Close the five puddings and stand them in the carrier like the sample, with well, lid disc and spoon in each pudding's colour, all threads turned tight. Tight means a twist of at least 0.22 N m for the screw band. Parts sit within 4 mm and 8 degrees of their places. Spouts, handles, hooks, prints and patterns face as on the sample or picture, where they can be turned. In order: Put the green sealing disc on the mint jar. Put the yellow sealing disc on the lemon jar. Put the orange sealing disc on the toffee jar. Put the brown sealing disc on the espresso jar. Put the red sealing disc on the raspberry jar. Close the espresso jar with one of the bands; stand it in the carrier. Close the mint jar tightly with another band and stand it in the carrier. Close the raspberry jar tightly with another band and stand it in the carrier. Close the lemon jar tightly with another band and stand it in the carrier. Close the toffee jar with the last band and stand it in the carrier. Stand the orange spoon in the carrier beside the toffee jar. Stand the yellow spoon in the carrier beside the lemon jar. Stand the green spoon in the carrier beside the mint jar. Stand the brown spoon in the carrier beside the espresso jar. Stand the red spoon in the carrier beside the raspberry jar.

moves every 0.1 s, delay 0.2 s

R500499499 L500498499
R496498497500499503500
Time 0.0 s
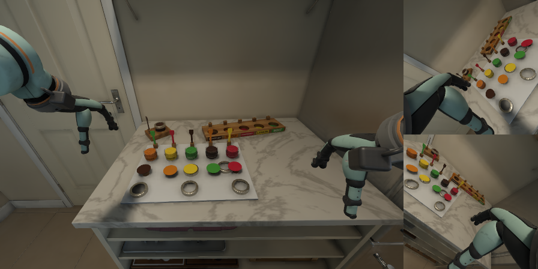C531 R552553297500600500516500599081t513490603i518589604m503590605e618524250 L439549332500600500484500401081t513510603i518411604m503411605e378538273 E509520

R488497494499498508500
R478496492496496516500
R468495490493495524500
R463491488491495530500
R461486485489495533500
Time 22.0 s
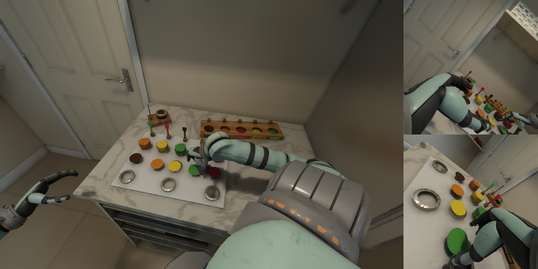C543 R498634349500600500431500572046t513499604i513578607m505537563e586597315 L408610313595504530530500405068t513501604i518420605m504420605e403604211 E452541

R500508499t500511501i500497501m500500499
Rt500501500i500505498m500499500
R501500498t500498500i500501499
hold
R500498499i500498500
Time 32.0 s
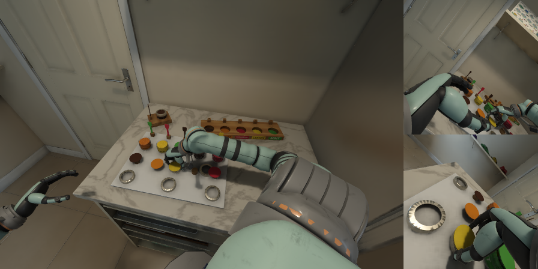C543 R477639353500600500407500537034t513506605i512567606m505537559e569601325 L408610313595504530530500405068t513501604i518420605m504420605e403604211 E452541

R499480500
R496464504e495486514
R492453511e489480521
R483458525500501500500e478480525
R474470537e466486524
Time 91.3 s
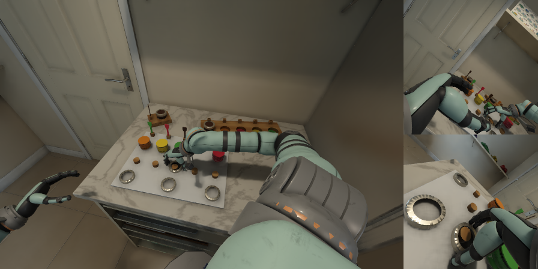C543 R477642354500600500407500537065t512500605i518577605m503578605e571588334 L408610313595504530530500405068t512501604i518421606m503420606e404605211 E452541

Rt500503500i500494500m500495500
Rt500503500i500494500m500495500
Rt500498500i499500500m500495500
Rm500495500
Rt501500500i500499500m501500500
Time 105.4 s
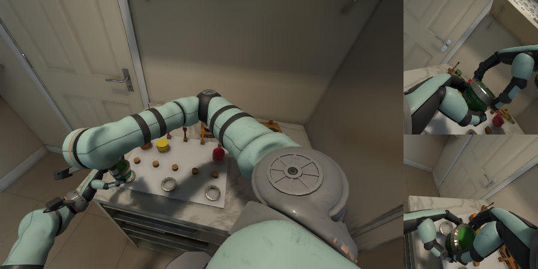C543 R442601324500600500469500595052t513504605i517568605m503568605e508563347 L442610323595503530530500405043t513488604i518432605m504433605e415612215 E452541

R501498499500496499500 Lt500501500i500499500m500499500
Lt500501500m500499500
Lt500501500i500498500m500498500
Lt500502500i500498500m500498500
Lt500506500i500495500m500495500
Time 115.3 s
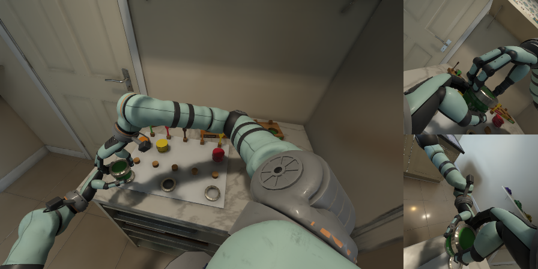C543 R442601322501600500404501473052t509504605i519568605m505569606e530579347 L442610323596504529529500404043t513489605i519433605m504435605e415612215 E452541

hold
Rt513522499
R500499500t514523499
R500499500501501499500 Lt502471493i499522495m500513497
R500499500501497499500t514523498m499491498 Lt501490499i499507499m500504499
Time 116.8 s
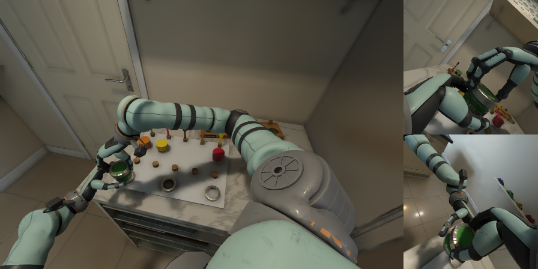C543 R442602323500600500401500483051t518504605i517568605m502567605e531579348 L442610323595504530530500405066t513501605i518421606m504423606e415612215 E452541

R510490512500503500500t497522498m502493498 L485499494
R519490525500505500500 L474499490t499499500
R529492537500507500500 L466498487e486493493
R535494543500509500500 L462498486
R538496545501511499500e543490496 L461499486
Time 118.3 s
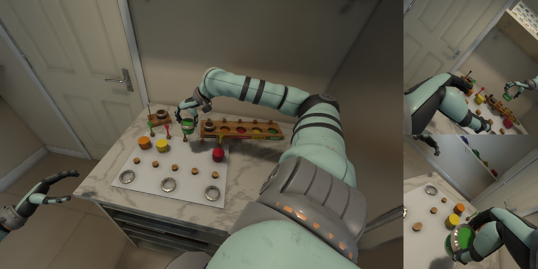C543 R492598375500600499408500539052t513505605i518568605m503569605e581558337 L408610313595504530530500405068t512501605i518420606m503421606e404605211 E452541

R553499529500519499500e518502485
R554499527500520499500e518506484
R555498525501520499500
R556498523501519499500t499521498m501491498
R557498521500519499500
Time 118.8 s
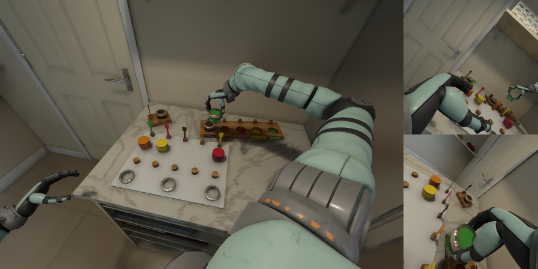C543 R521597393499600499428500569052t513505605i518568605m503569605e592556327 L408610313595504530530500405068t512501605i518420606m503421606e404605211 E452541

R558499519500519499500
R558499517500519499500
R559500516500518499500
R560500514500517499500
R560500512500516500500
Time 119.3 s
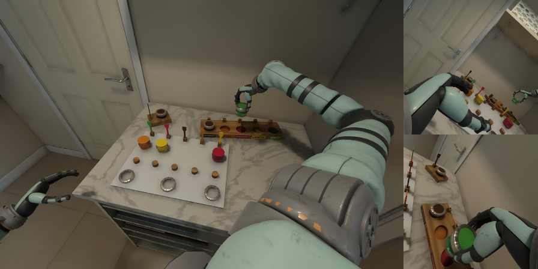C543 R552597405500600499456500590052t511504605i518568605m503569605e598559320 L408610313595504530530500405068t512501605i518420606m503421606e404605211 E452541

R560504509500515500500
R558511507500515499500
R554521506500514499500t502522498
R548532504500513499500
R535543501500511499500
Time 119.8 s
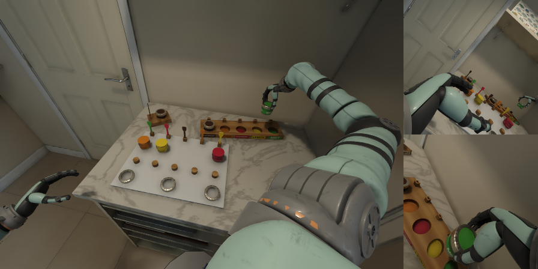C543 R584599412499600499484501599052t511504604i518568605m503569605e600562317 L408610313595504530530500405068t512501605i518420606m503421606e404605211 E452541

R522547499500509499500
R511538499501507499500
R503525498501504500500
R500512497500502500500
hold
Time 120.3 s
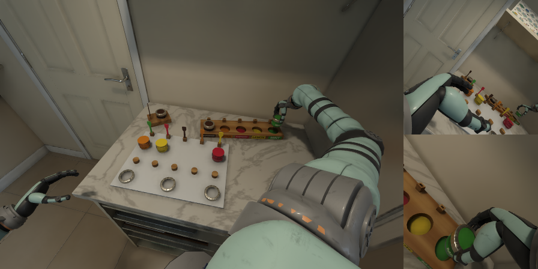C543 R601620413500600500502500600052t512504605i518568605m503569605e598572317 L408610312595504530530500405068t512501605i518420606m503421606e403605211 E452541

R499499498
hold
hold
R500504498500503500500
R499509497500506500500
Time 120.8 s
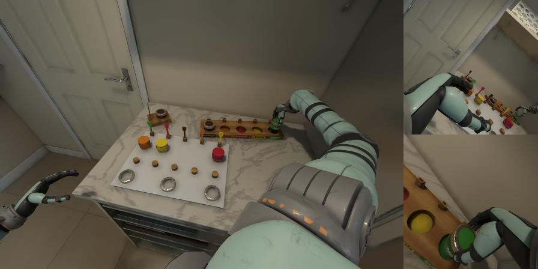C543 R601624413500600500504500600052t512504605i518568605m503569605e598574317 L408610313595504530530500405068t512501605i518420606m503421606e404605211 E452541

R499512497500505500500
R499513498500503500500
R500511498
R500507498
R499503498
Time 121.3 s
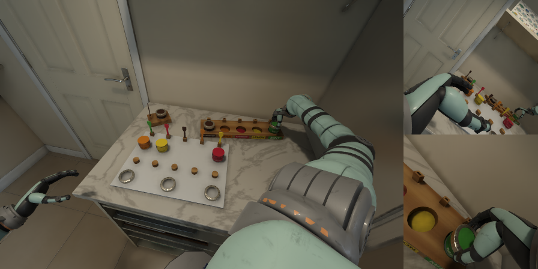C543 R601630413500600499511501599052t512504605i518568605m503569605e597576317 L408610313595504530530500405068t512501605i518420606m503421606e404605211 E452541

hold
hold
hold
R500499499t502517499i499489498m501494499
R500498499t501506500i500496500m500498500
R500498498t500499500i500501500m500501500
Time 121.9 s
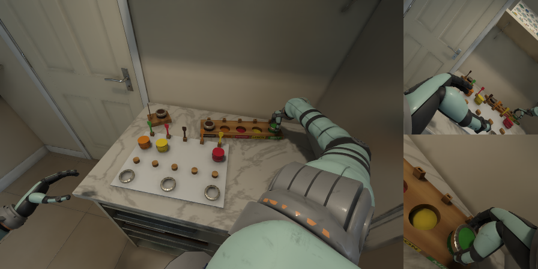C543 R600632413500600500511500599052t512504604i517567605m503568605e596577317 L408610313595504530530500405068t512501605i518420606m503421606e404605211 E452541

R500496498i500502500m500502500
R500489498t500499500i500502500m500502500
R497482497500499500500t500498500i500502500m500502500
R483480491500491500500t500495500i500507500m500507500
R467482485500480500500t500493500i500512500m500511500
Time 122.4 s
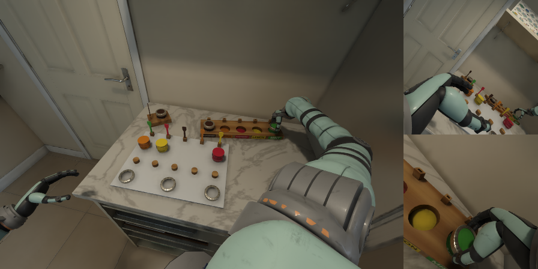C543 R600630413500600499511501599056t512501604i518570605m503570605e597576317 L408610313595504530530500405068t512501605i518420606m503421606e404605211 E452541

R457488479500471501500t500496500i500510500
R450493474500465501500t501500500
R448496471500460501500
R450497469500457501500
R451498466500455501500
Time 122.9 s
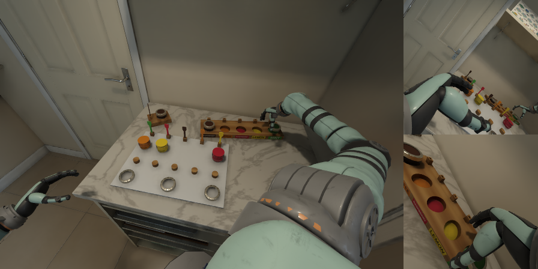C543 R582624405501600500471500596073t512496604i518581605m503581605e601575311 L408610313595504530530500405068t512501605i518420606m503421606e404605211 E452541

R452498464499455501500
R453498461499455501500
R455498459499456501500
R458498457499459501500
R460498456499463501500
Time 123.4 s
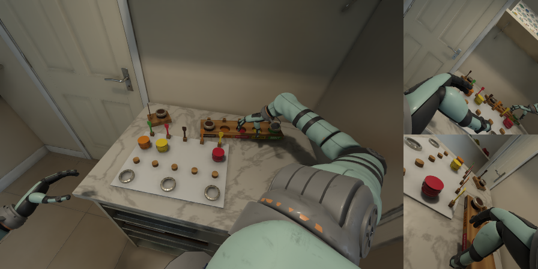C543 R556623387501600500410501543072t513497604i518582605m503582605e600579310 L408610313595504530530500405068t512501605i518420606m503421606e404605211 E452541

R462498454499467501500
R464498451499470501500
R467498449499474501500
R469499448499479501500
R471499446499483501500
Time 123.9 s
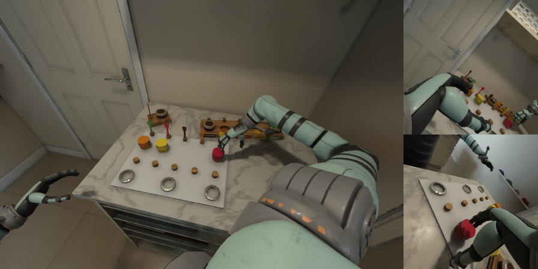C543 R534623363501600500402501478072t513497604i518582605m503582605e599580312 L408610313595504530530500405068t512501605i518420606m503421606e404605211 E452541

R474499446499486501500e499507496
R478501447500489500500e499509494
R481503451500492500500e499509494
R486505464499495501500
R492506477
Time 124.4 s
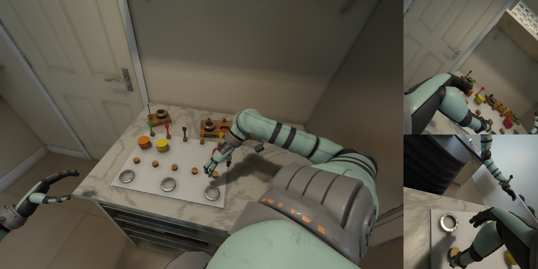C543 R519624335501600501414501450072t513497604i518582605m503582605e599582311 L408610313595504530530500405068t512501605i518420606m503421606e404605211 E452541

R496503489
hold
hold
hold
hold
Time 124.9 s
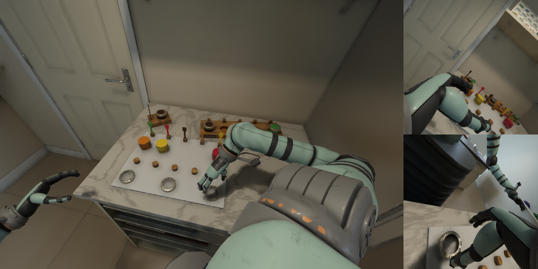C543 R515627325500600500416500446072t513497604i518582605m503582605e598585309 L408610313595504530530500405068t512501605i518420606m503421606e404605212 E452541

hold
R500499498
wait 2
R500505498
R500512498
R500519499
R500524499
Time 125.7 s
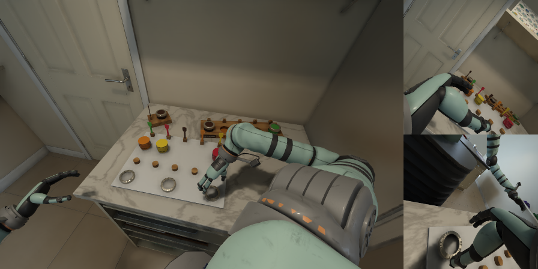C543 R515628324500600500416500446072t513497604i518582605m503582605e598586309 L408610313595504530530500405068t512501605i518420606m503421606e404605212 E452541

R500522499
R500516499
R500510498
R500506498e497508496
hold
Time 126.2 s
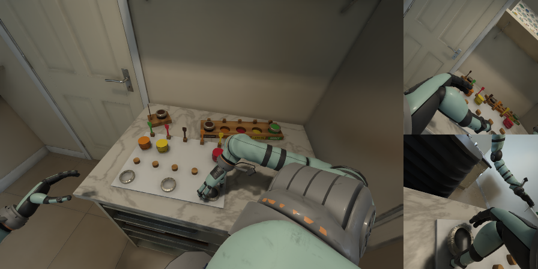C543 R515640325500600500416500446072t513497604i518582605m503582605e596593305 L408610313595504530530500405068t512501605i518420606m503421606e404605212 E452541

hold
R500499499
hold
Rt500503500i500498500m500497500
Rt500505500i500495500m500495500
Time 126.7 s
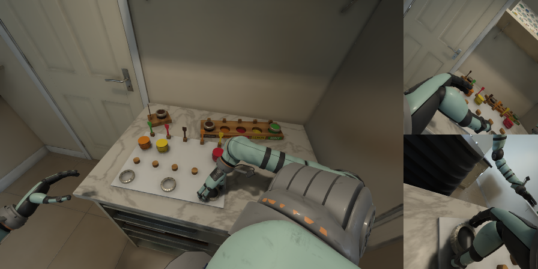C543 R515642324500600500416500446072t513497604i518582605m503582605e596595304 L408610313595504530530500405068t512501605i518420606m503421606e404605212 E452541

Rt500505500m500495500
Rt500505500i500496500m500495500
Rt500505500i500496500m500495500
Rt500505500i500496500m500495500
Rt500505500i500496500m500495500
Rt499500500i500496500m500498500
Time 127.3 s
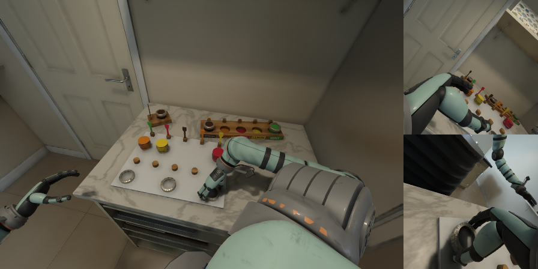C543 R515642324500600500416500446059t513504604i518575605m503575605e595595304 L408610313595504530530500405068t512501605i518420606m503421606e404605212 E452541

Rt500503500i500499500m500499500
Rt500510500i500496500m500498500
Rt501517499i500492500m500496499
Rt501518498i500490499m500494499
Rt501517498i500489499m500493499
Ri500488499m500492499
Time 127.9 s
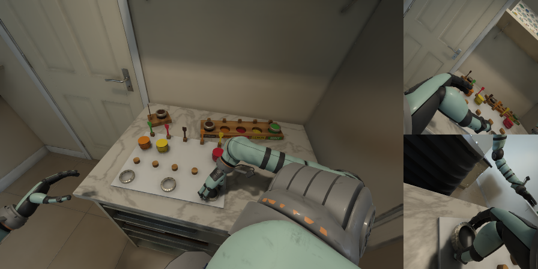C543 R515642324500600500416500446053t513507605i518573605m503572605e595595304 L408610313595504530530500405068t512501605i518420606m503421606e404605212 E452541

hold
hold
Re502492506
Re505479515
Re506470521
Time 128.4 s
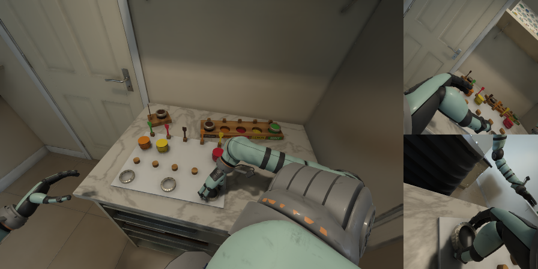C543 R515642324500600500416500446052t513507604i518572605m503572605e595595304 L408610313595504530530500405068t512501605i518420606m503421606e404605212 E452541

Re504467522
Re501467522
Re499476516
hold
hold
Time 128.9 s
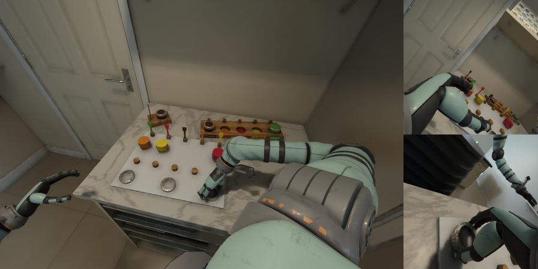C543 R515642324500600500416500446052t513507604i518572605m503572605e598579314 L408610313595504530530500405068t512501605i518420606m503421606e404605212 E452541

R501491498
R500481499
R497468503500501500500
R495457508500503500500
R490454518500505500500
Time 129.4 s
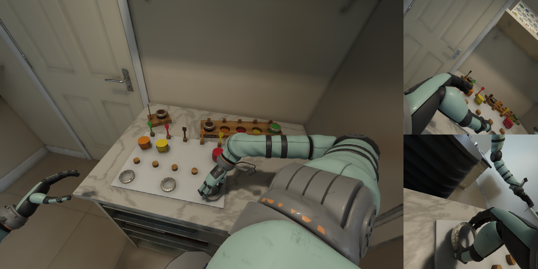C543 R514637325500600500416500446052t513507604i518572605m503572605e598574317 L408610313595504530530500405068t512501605i518420606m503421606e404605212 E452541

R486458528500505500500
R487468540500505500500
R492479549500505500500
R504489551500504500500
R517496549501503500500
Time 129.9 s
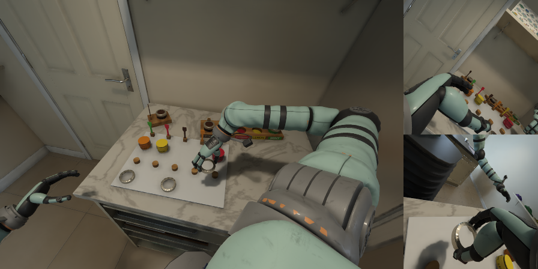C543 R509616341501600500411500454052t513507604i518572605m503572605e595560325 L408610313595504530530500405068t512501605i518420606m503421606e404605212 E452541

R527500543501503501500
R532503534
R526505522
R517505511
R508503504
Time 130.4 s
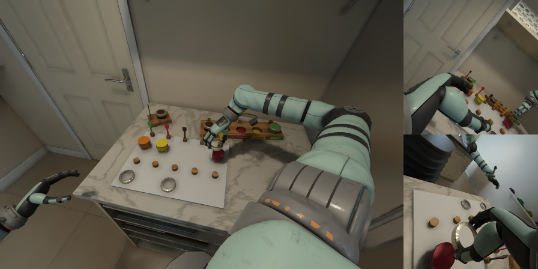C543 R520616364499600499409499458052t513507604i518572605m503572605e592561327 L408610313595504530530500405068t512501605i518420606m503421606e404605211 E452541

hold
R500498499501500499500
hold
R501500498
R500507498500500497500t501518498i498489499m501493499
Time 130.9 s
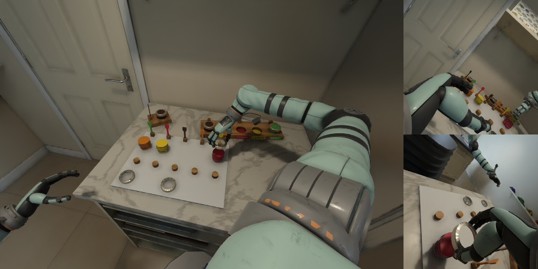C543 R523617366500600500409500458052t513507604i518572605m503572605e592562327 L408610313595504530530500405068t512501605i518420606m503421606e404605211 E452541

R498514499499500494500
R497517500499500493500
R497518500499501493500
R498515499500501494500
R499510498500500496500 L500498498
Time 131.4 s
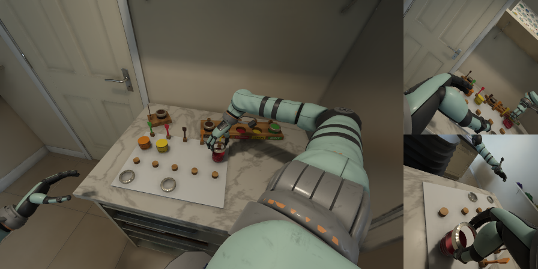C543 R523625367509600498410507458052t513507604i517572605m503572605e590564329 L408610313595504530530500405068t512501605i518420606m503421606e404605211 E452541

R499506498
R500504498
R502502498
R503500498
R503500498501500504500
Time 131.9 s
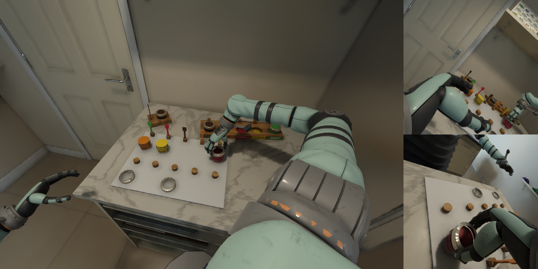C543 R522630366514599498410511458052t513507604i517572605m503572605e587567331 L408610313595504530530500405068t512501605i518420606m503421606e404605211 E452541

R503501498501500507500
R502502498501500508500
R501502499502500508500
R501502499501500505500
hold
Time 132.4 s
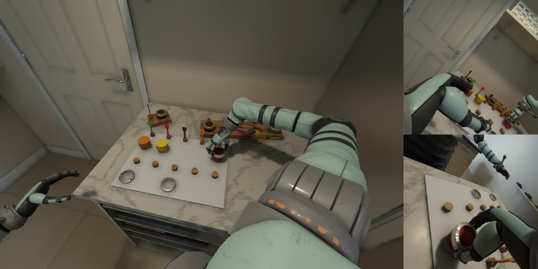C543 R523632366504600499409503458052t513507604i517572605m503572605e589569328 L408610313595504530530500405068t512501605i518420606m503421606e404605211 E452541

Rt500518498i500489500
hold
Rt500521497i500487499m501492499
Rt500523497i500486499
R500501498500503500500
R500501498500514500500
R500501498501527500500
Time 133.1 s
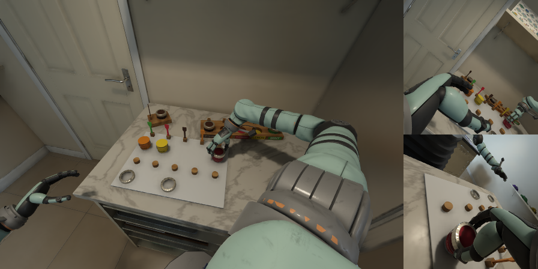C543 R523632367500600500409500458052t513507604i517572605m504572605e590571327 L408610313595504530530500405068t512501605i518420606m503421606e404605212 E452541

R501501498501538499500
R501501499500544499500
R501502499500545500500
R500502498500543500500e505472498
R499502497499542500500t503523497i499486499m500491499e506506491
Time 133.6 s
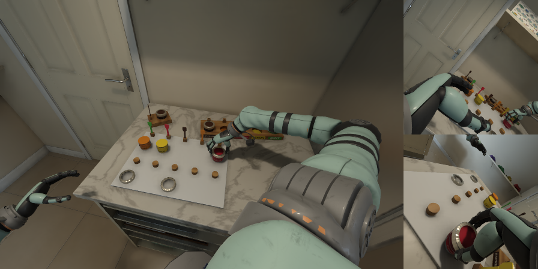C543 R523632367501600500401501511052t512507604i518571605m504572605e597565321 L408610313595504530530500405068t512501605i518420606m503421606e404605212 E452541

R499502498500544501500
R501501500501548500500
R501501500501549500500
R500501500501548500500
R499501500500548500500
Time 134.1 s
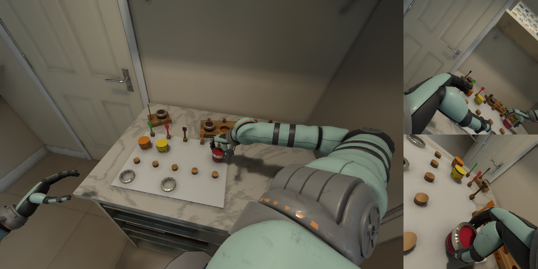C543 R523632367501600499442501581052t512507604i518571605m504572605e601571315 L408610313595504530530500405068t512501605i518420606m503421606e404605212 E452541

R499502500500548500500e468543510
R500501500500547499500t503524497
R500501499500542499500
R499501499500534499500e467528506
R499501499500521499500
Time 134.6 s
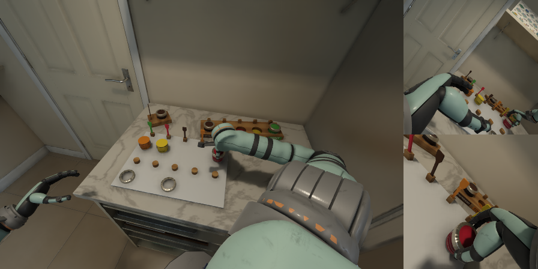C543 R523632367499600499528501596052t513507604i518571605m504571605e587593318 L408610313595504530530500405068t512501605i518420606m503421606e404605212 E452541

hold
hold
R501493499e501496504
R500482499500497500500
R497465498500485500500
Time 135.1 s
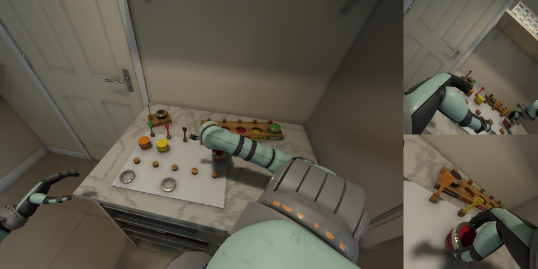C543 R523633367500600499558500582052t513507605i518571605m504571605e578601320 L408610313595504530530500405068t512501605i518420606m503421606e404605212 E452541

R494451495500471500500e514482504
R488445491500460501500e513487500
R481447487500453501500e506493500
R473458483501449500500e497502501
R466469481501448500500e488509504
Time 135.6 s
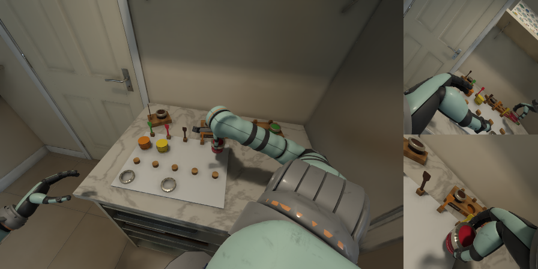C543 R520613365500600499522501598052t514507605i518572605m504572605e583593321 L408610313595504530530500405068t512501605i518420606m503421606e404605211 E452541

R463480480500448500500e480514506
R462488479500448500500e475515507
R462493478500448501500e471515508
R462497478499448501500e468512511
R462498478499448500500e465507515
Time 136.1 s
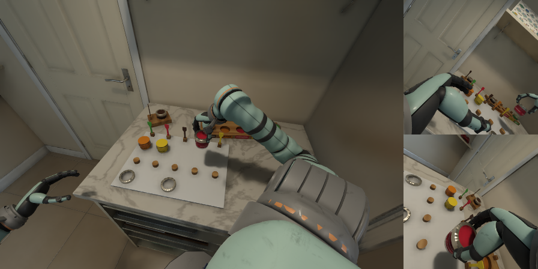C543 R502599355501600500431501573052t514508605i518572605m504572605e576597324 L408610313595504530530500405068t512501605i518420606m503421606e404605211 E452541

R462498478499448500500e461501518
R461499477499448500500e457497520
R460499477499448501500e453494521
R459498476499448501500e448489520
R458498475500448500500e443485518 L501498499
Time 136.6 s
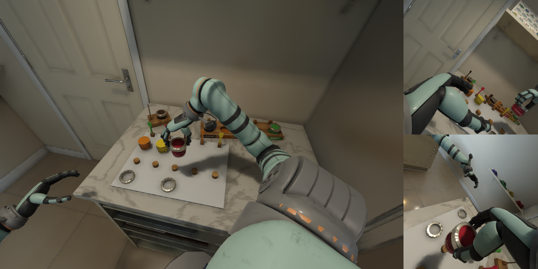C543 R480598343501600500404501473052t514508605i518572605m504572605e552599335 L408610313595504530530500405068t512501605i518420606m503421606e404605211 E452541

R456498474500448500500e438481514 L508498500
R454499472500449500500t500523497e437474512 L516499503
R453500472500454501500e439467508 L526498507
R456502474500461501500e443466502 L536498509
R468503480500473501500e457477497 L540498510
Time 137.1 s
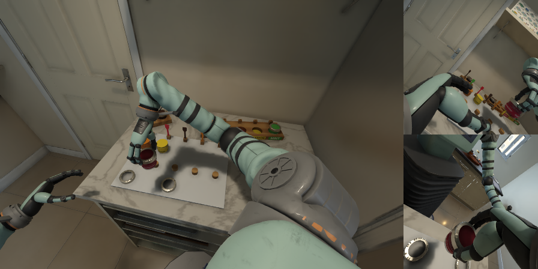C543 R458599331501600500461501408052t514507605i518572605m504572605e526589342 L412610314595504530530500405068t512501605i518420606m503421606e405606211 E452541

R481504487500485501500e474489495 L541498511
R493503494500493501500e488496497 L541498512
L540498512
R501499499 L531499509
L520499505
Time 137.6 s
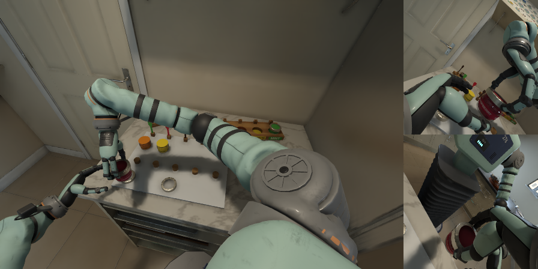C543 R443601323500600500506500400052t514507605i518572605m504572605e507578342 L433610320595503530530500405068t512501605i518420606m503421606e412610213 E452541

R500498499 L510499502
hold
hold
hold
hold
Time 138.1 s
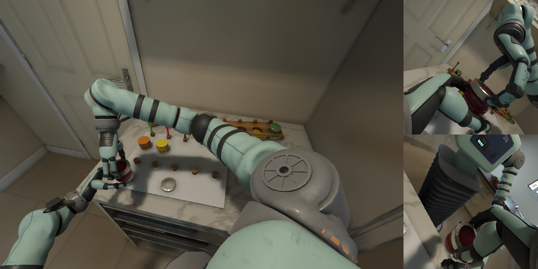C543 R443601323500600500506500400052t514507605i518572605m504572605e507579342 L442610323595503530530500405068t512501605i518420606m503421606e415612215 E452541

hold
hold
R501498499
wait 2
Lt500498500i500501500m500502500
Lt500496500i500504500m500504500
Lt500496500
Lt500496500i500503500m500504500
Lt500496500i500504500m500505500
Lt500496500m500505500
Lt500496500i500504500m500505500
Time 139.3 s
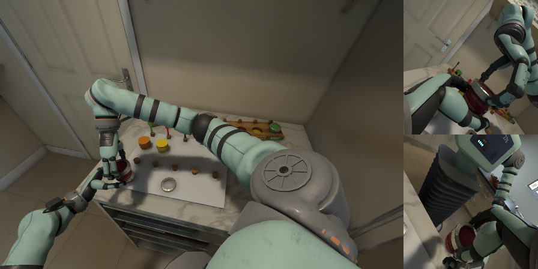C543 R443601323500600500506500400052t514507605i518572605m504572605e507579342 L442610323595504530530500405060t513497605i517424606m503425606e415612215 E452541

Lt500496500i500504500m500506500
Lt500496500m500506500
Lt500496500i500504500m500506500
Lt500501500i500504500m500501499
Li500504500
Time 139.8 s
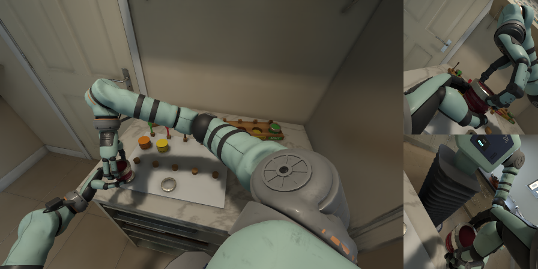C543 R443601323500600500506500400052t514507605i518572605m504572605e507579342 L442610323595504530530500405048t513492605i517430606m503433606e415612215 E452541

Lt500496500i500502500m500503499
Lt501487499i500507499m500506499
Lt501479497i500512498m500509498
Lt501478496i500514498m500509498
R501498499501503500500 Lt501477496i500515498m500511498
R501498499501516500500
